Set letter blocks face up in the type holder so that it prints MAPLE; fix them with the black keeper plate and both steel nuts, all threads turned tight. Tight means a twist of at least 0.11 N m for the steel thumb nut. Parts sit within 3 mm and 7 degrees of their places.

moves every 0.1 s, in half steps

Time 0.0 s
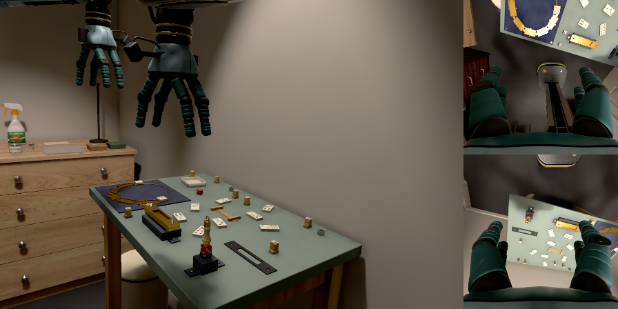C511 R474517389500600500421500562112t519434631i519566631m481566631r481434631e489473315 L414501457500600500579500438112t519566631i519434631m481434631r481566631e341458436

R498498498 L498498498
hold
hold
L498500498
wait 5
R500500498 Lt500499500i500501500m500501500r500499500
R504500494 L500504496500508500500t500488500i500512500m500512500r500488500
R512500486 L502512496500516500500
R526500474 L506528494500536500500t500489500i500511500m500511500r500489500
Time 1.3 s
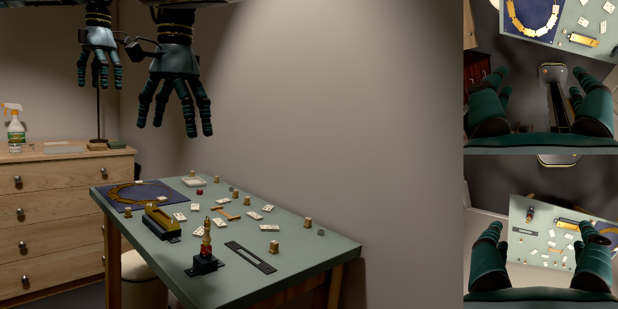C511 R475517388500600500421500562112t519434631i519566631m481566631r481434631e489473314 L415502457500600500576500435095t519555631i519444631m481444631r481556631e341458436

R542498460 L510544492500554500500t500489500i500511500m500511500r500489500
R559498443 L516562488500572500500t500489497i500511499m500511499r500489499
R575498429 L522578486500584500500t500489493i500511495m500511495r500489495
R587500419 L526590486500592498500t500486485i500511488m500511488r500489488
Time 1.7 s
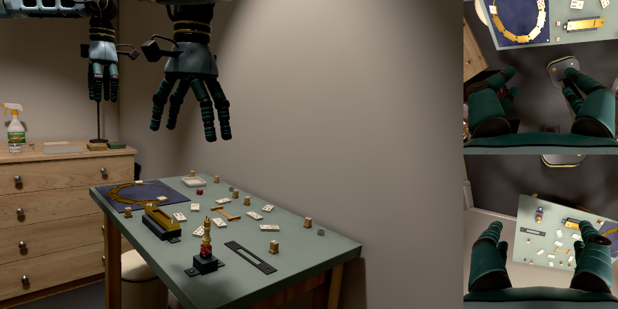C511 R484517380500600500421500562112t519434631i519566631m481566631r481434631e491475306 L417511455499600500547500411069t519541627i519457629m481457629r481544629e343462438

R593500415 L530596484500596498500t500485483i500517482m500517482r500483482
R593500415 L532598484500596498500t500488487i500514485m500514485r500486485
R589498417 L536600486500598498500t500491491i500511488m500511488r500489488
R579498425 L538600486500598498500t500491496i500509493m500509493r500491493
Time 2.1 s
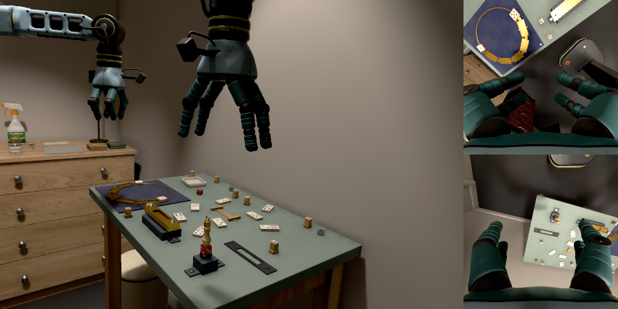C511 R499517367500600501421499562112t519434631i519566631m481566631r481434631e491477293 L423527453500600500496500400037t519526610i519473612m481473612r481527612e347470439

R567498435 L540600486500598500500t500497498i500508496m500508496r500492496e546546494
R550498451 L540598486502598500500t500496499i500502498m500502498r500498498e548542490
R534498466 L540594486502596498500i500504499m500504499r500496499
R518498482 L538584488500590498500t500497499i500504498m500504498r500496498
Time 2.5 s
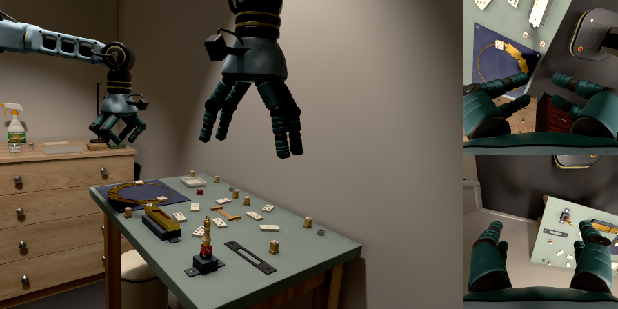C511 R507517360500600500421499562112t519434631i519566631m481566631r481434631e490478287 L429540451499600500452499412027t519521609i519477609m481477609r481523609e354476438

L532572490500580498500t500499500i500501500m500501500r500499500
R500498496 L524552492500562498500t500497498i500505497m500505497r500495497
L516536494500544498500t500500501i500500501m500500501r500500501
L508520496502526498500
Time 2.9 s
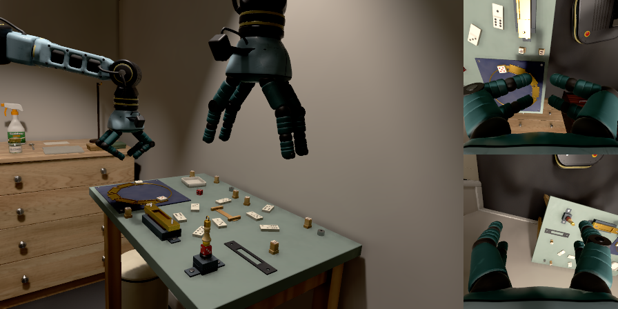C511 R508517359500600500421500562112t519434631i519566631m481566631r481434631e490478286 L434550450499600500422499437022t519519609i519481608m481481608r481519608e359482436

Lt500501501
R496498500 Li500499500m500499500
hold
hold
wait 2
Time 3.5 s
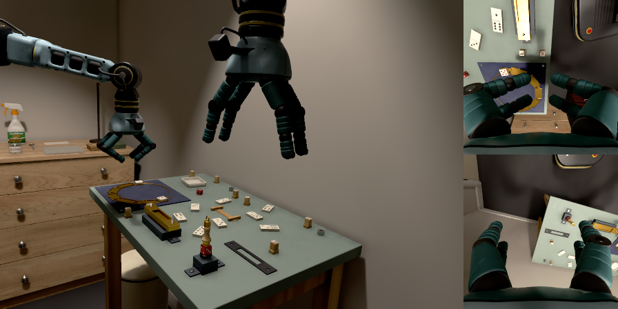C511 R508517359500600500421500562112t519434631i519566631m481566631r481434631e490478286 L434551450500600501420500440024t519520609i519480609m481480609r481520609e360483436

hold
R494496500 L494498498
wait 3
R496498498
hold
hold
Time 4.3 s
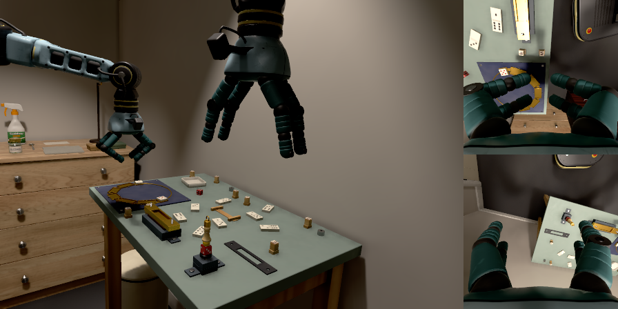C511 R507517359500600500421500562112t519434631i519566631m481566631r481434631e490478286 L434551450500600501420500440024t519520609i519480609m481480609r481520609e359482436

Re500492502 L496496498
R496488500e500482502 L496488500e504490498
R496472500e500466502 L496472500e504474498
R496454500e500456504 L496454500e502460500
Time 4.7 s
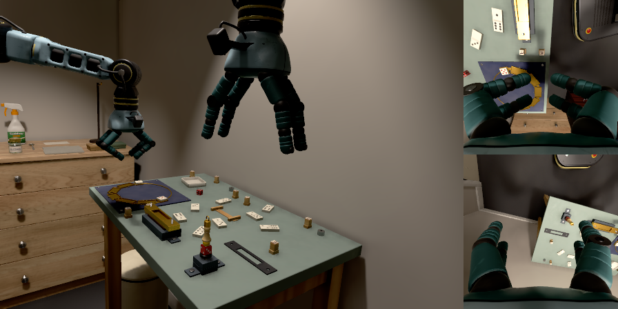C511 R507515359500600500421500562112t519434631i519566631m481566631r481434631e489476286 L434549450500600501420500440024t519520609i519480609m481480609r481520609e359481436

R498444500e500450504 L496444498e502450500
R498446500e502450504 L496446498e504452498
R498460498e502460504 L498460498e506462496
Re500472500 L498478500
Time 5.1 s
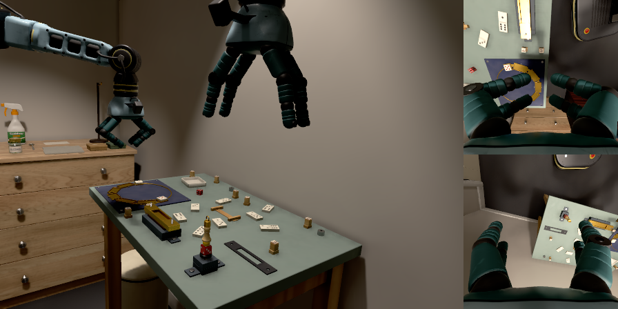C511 R507507359500600500421500562112t519434631i519566631m481566631r481434631e489469286 L434541450500600501420500440024t519520609i519480609m481480609r481520609e359473436

hold
R496496500
hold
hold
hold
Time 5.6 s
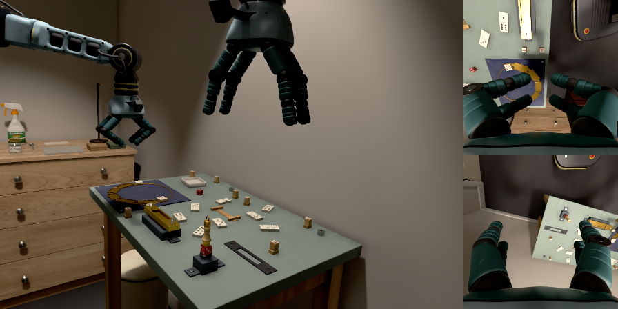C511 R507507359500600500421500562112t519434631i519566631m481566631r481434631e489467286 L434541450500600500420500440024t519520609i519480609m481480609r481520609e359472436

Lt500500501i500502501
Lt500492507i500505503
Li500505503
Lt500492506i500506503
Lt500492506i500506503
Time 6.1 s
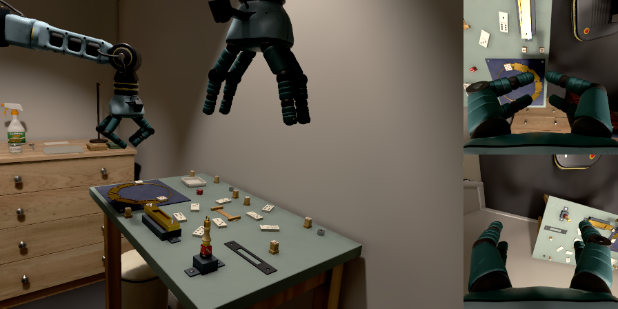C511 R507507359500600500421500562112t519434631i519566631m481566631r481434631e489467286 L434541450500600501420500440012t519512616i519485612m481480609r481520609e359472436

Lt500496507i500506503
Lt500501507i500506502
Lt500507507i500506502
Lt500509507i500506502
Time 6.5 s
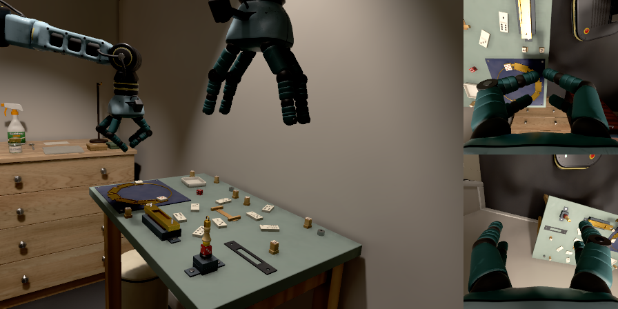C511 R507507359500600500421500562112t519434631i519566631m481566631r481434631e489467286 L434541450500600501420500440003t519510624i519491615m481480609r481520609e359472436

Lt500508506i500504502
Li500501503
Li500499504
Li500498504
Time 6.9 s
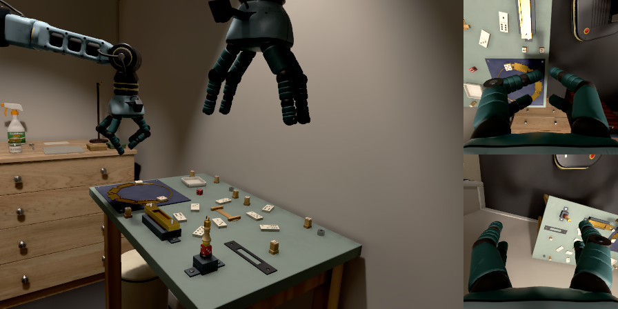C511 R507507359500600500421500562112t519434631i519566631m481566631r481434631e489467286 L434541450500600501420500440009t519519631i519494618m481480609r481520609e359472436

Li500497504
Li500497504
Li500496504
L496492498i500496504
L496486498i500496504
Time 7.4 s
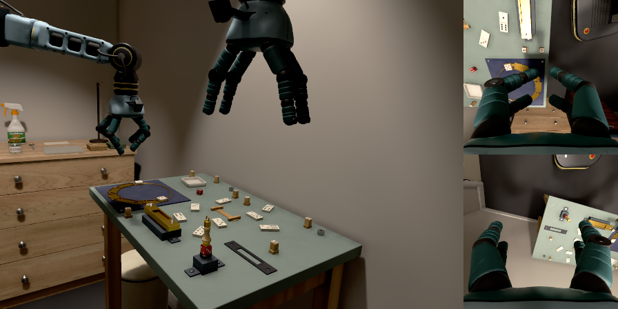C511 R507507359500600500421500562112t519434631i519566631m481566631r481434631e489467286 L434541450500600501420500440014t519520631i519489624m481480609r481520609e359472436

L496490500i500496503
L496502500i500496503
L498532500i500496503
L498562500i500496503
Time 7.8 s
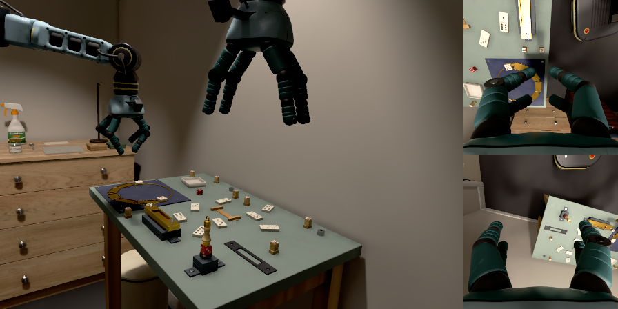C511 R507506359500600500421500562112t519434631i519566631m481566631r481434631e489467286 L434541450500600501420500440018t519520631i519485628m481480609r481520609e359472436

L498588498i500496503
L498602500498502500500i500497502
L496608498
L496606500
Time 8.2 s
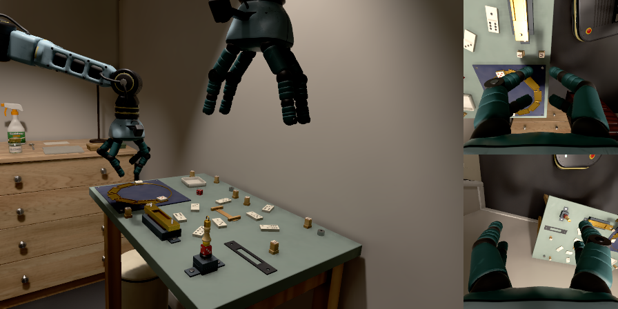C511 R507507359500600500421500562112t519434631i519566631m481566631r481434631e489467286 L434557450499600499420499441023t519520631i519481631m481480609r481520609e362480434

L496596498
L496580498
L496560498
L496542500
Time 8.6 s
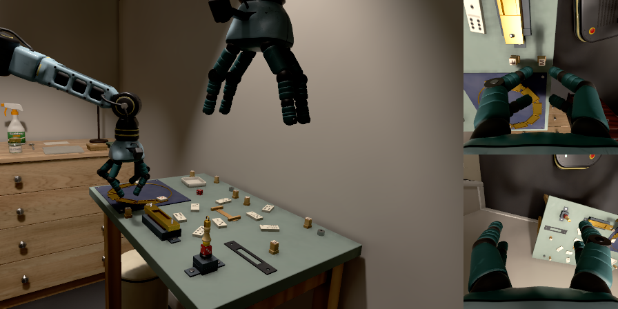C511 R507506359500600500421500562112t519434631i519566631m481566631r481434631e489467286 L434570450499600499420499441023t519520631i519481631m481480609r481520609e364487431

hold
hold
L498502500
L498500498
L498500498
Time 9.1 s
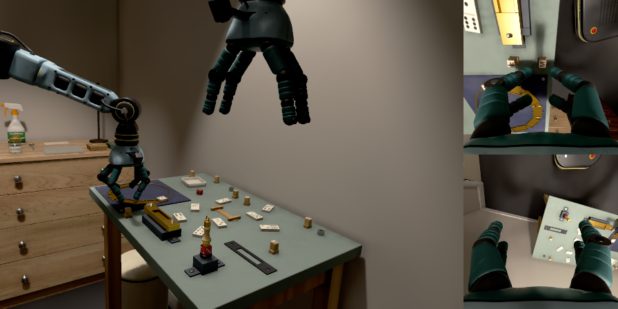C511 R507506359500600500421500562112t519434631i519566631m481566631r481434631e489467286 L434572450500600499419499441023t519520631i519481631m481480609r481520609e365489431

hold
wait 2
L496502498
L494508498500498500500
L492518496
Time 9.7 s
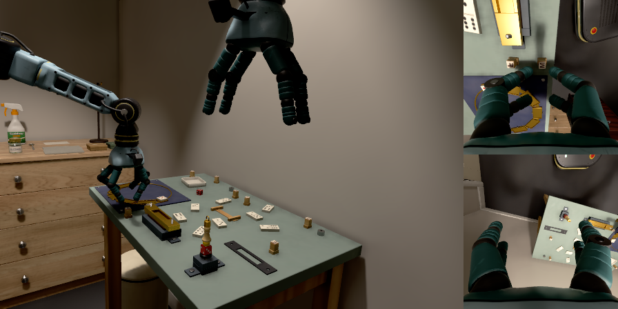C511 R507506359500600500421500562112t519434631i519566631m481566631r481434631e489467286 L434572450500600500420499441023t519520631i519481631m481480609r481520609e365489430

L492526494500496498500
L494532494
L494534496
L496528498
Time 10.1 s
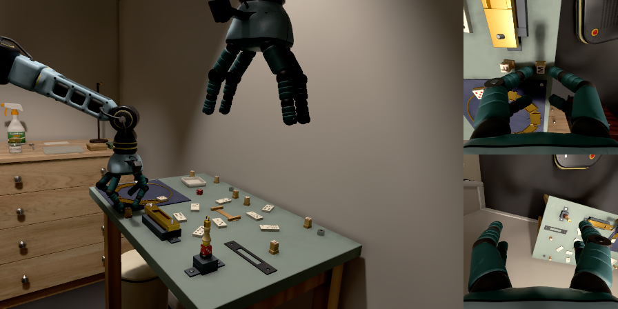C511 R507506359500600500421500562112t519434631i519566631m481566631r481434631e489467286 L433578449500600499421500439023t519520631i519481631m481480609r481520609e365492430

L496520500
hold
L498504500502500500500
hold
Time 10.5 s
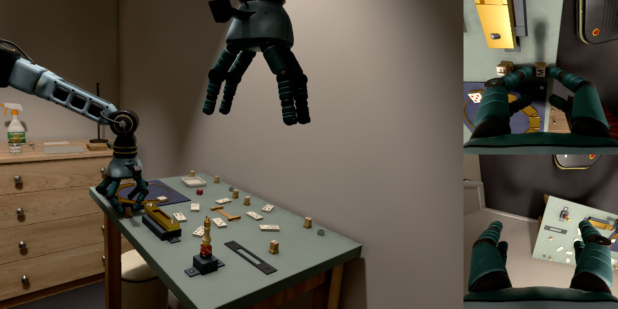C511 R507507359500600500421500562112t519434631i519566631m481566631r481434631e489467286 L433580449500600499421500439023t519520631i519481631m481480609r481520609e366493429

hold
hold
Lt500493500i500508500
Li500508501
Li500508500
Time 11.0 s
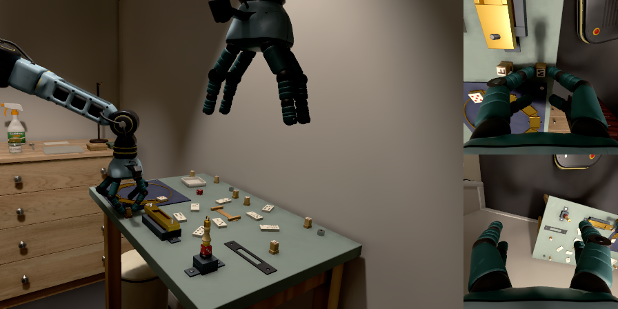C511 R507506359500600500421500562112t519434631i519566631m481566631r481434631e489467286 L433580449500600500421500439013t519515631i519485631m481480609r481520609e366493429

Li500507500
Lt500498500i500509499
Lt500496500i500510499
Lt500494500i500511498
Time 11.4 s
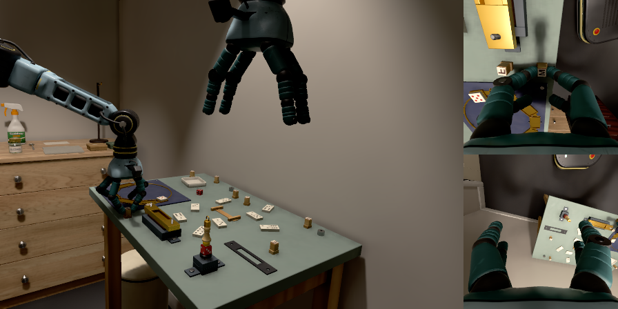C511 R507506359500600500421500562112t519434631i519566631m481566631r481434631e489467286 L433580449500600500421500439009t519514632i519489632m481480609r481520609e366493429

Lt500492499i500513496
Lt500491497i500515493
Lt500490495i500513494
hold
hold
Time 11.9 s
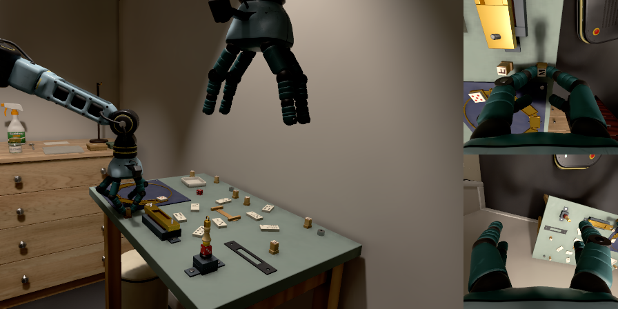C511 R507507359500600500421500562112t519434631i519566631m481566631r481434631e489467286 L433580449500600500421500439008t519513632i519489633m481480609r481520609e366493429

L496490498
L494476498
L490448494
L482422488
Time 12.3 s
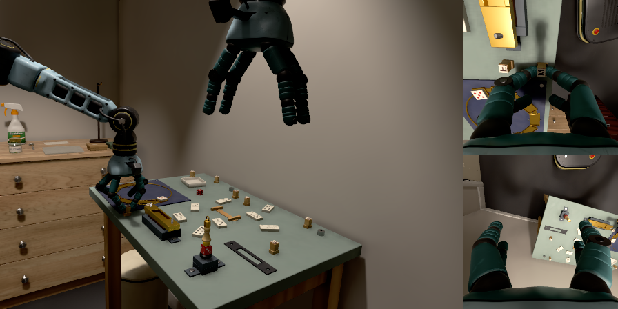C511 R508507359500600500421500562112t519434631i519566631m481566631r481434631e489467286 L433577449500600500421500439008t519513631i519489633m481480609r481520609e365491430

L468408478
L454406466e438436543
L444426461e436444537
L442448457e442456529
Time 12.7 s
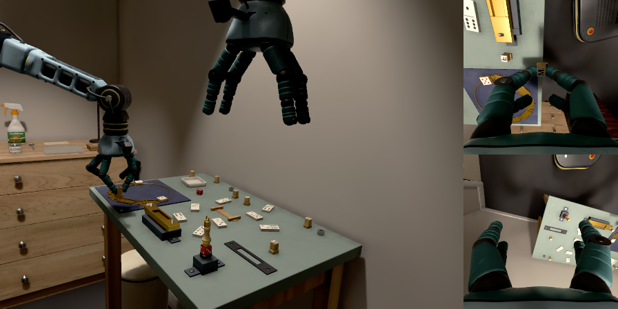C511 R507507359500600500421500562112t519434631i519566631m481566631r481434631e489467286 L428563445501600501421501439008t519513631i519489633m481480609r481520609e355482437

L450470465
L464486472
L478494484
hold
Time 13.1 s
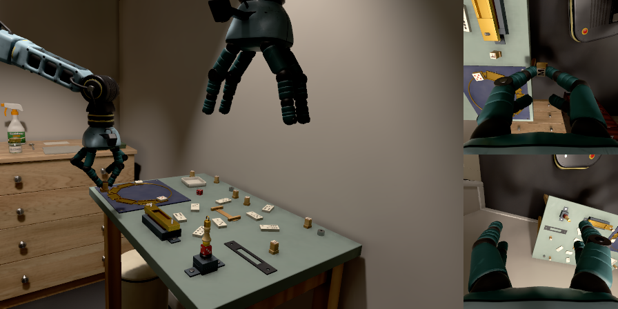C511 R507506359500600500421500562112t519434631i519566631m481566631r481434631e489468286 L422560440501600501421501439008t519513631i519489633m481480609r481520609e349478439

hold
hold
hold
hold
B504502496
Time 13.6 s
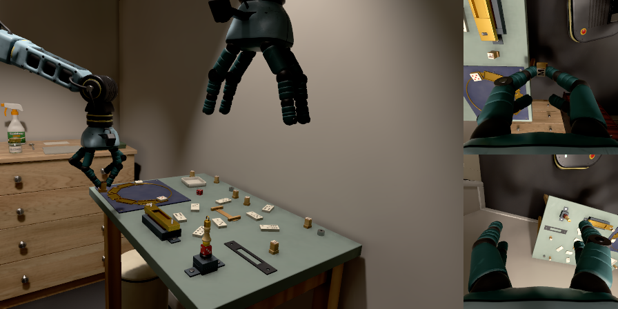C511 R507506359500600500421500562112t519434631i519566631m481566631r481434631e489468286 L421560440500600500421500439008t519513631i519489633m481480609r481520609e349478440

B511505488
B520508479
B528511472
B536515465
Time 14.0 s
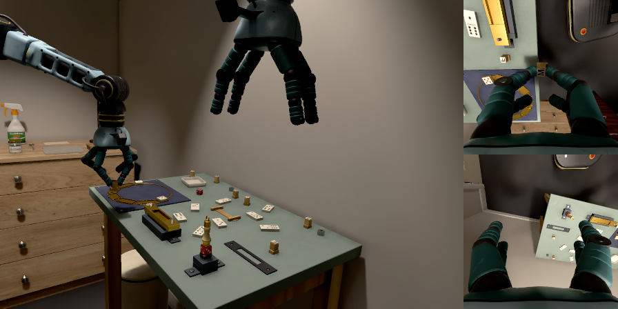C511 R510506358500600500424500565112t519434631i519566631m481566631r481434631e490468288 L427560443500600500418500443008t519513631i519489633m481480609r481520609e357478448

L498500502 B542517457
B547519451
B552520447
B555521445
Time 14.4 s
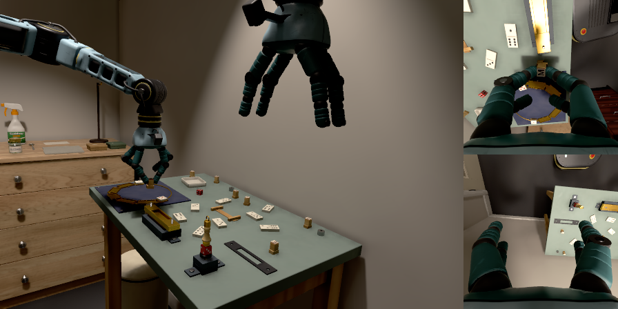C511 R521506358500600500434500575112t519434631i519566631m481566631r481434631e490468290 L451560454500600500411500455008t519513631i519489633m481480609r481520609e380478467

B557521443
B557522442
B557522442
B554521445
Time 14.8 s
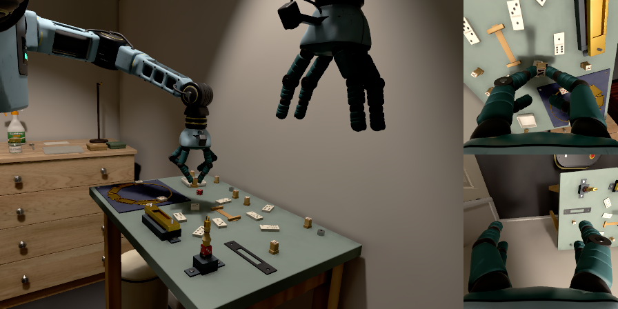C511 R533507356500600500448500585112t519434631i519566631m481566631r481434631e491468294 L480560462500600500404500471008t519513631i519489633m481480609r481520609e412478487

B551519448
B546518453
B540516459
B533514466
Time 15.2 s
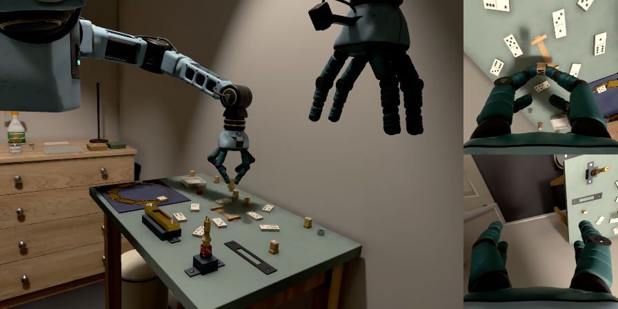C511 R543507353500600500460500592112t519434631i519566631m481566631r481434631e492468297 L505560465500600500401500484008t519513631i519489633m481480609r481520609e441478499

B526510474
B518507482
B509504490
hold
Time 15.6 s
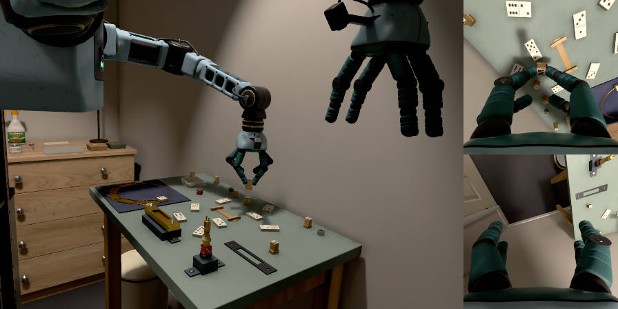C511 R546507351500600500465500594112t519434631i519566631m481566631r481434631e492468298 L515560465500600500401500490008t519513631i519489633m481480609r481520609e453478502

hold
hold
hold
hold
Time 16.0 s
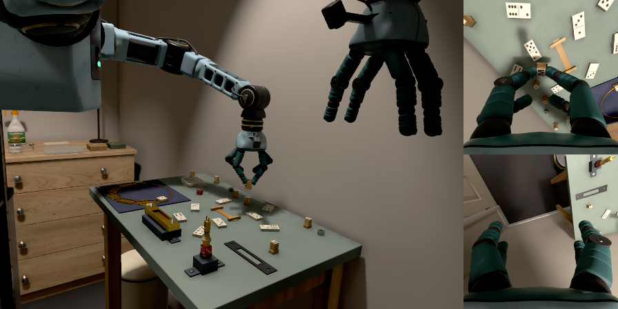C511 R546506350500600500465500594112t519434631i519566631m481566631r481434631e492468298 L515560465500600500401500490008t519513631i519489633m481480609r481520609e453478502

hold
hold
hold
L488498494500498500500
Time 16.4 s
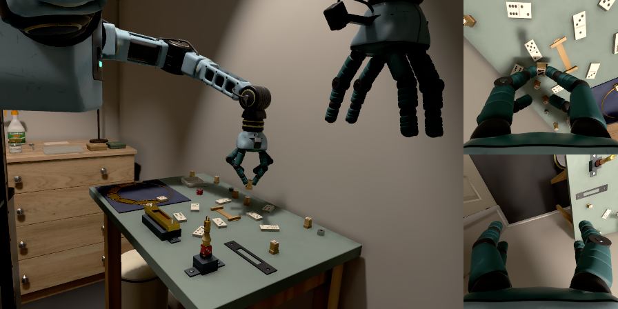C511 R546507350500600500465500594112t519434631i519566631m481566631r481434631e492468298 L515560465500600500401500490008t519513631i519489633m481480609r481520609e453478502

L478500488500494502500
L458500476500486504500
L436500463498478506500
L407498445498472510500
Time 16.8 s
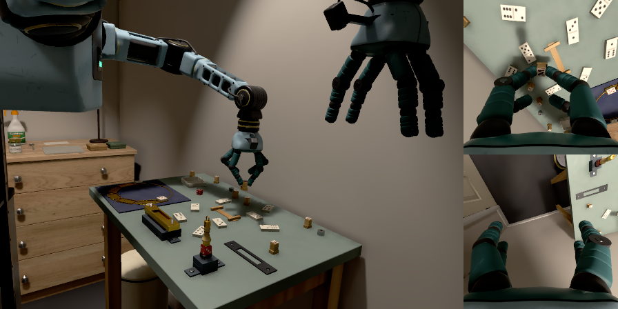C511 R546507350500600500465500594112t519434631i519566631m481566631r481434631e492468298 L510560462499600500401499484008t519513631i519489633m481480609r481520609e452478503

L387498429496468510500
L371498419496464512500
L363500413496462512500
L359504411496462514500e494504506
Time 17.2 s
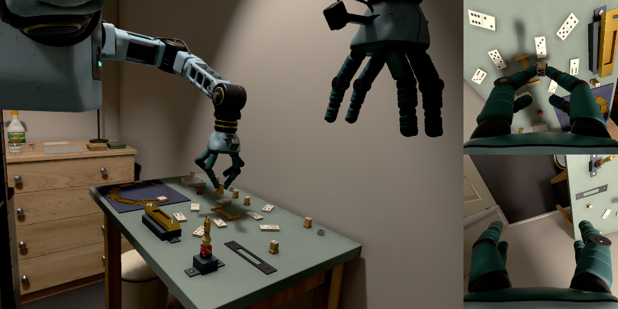C511 R546506350500600500465500594112t519434631i519566631m481566631r481434631e492468298 L492560450494600498406494467008t519513631i519489633m481480609r481520609e449477506

L359508413494462514500e500510498
L367516417494464514500
L381522427494466512500
L405526441494470510500
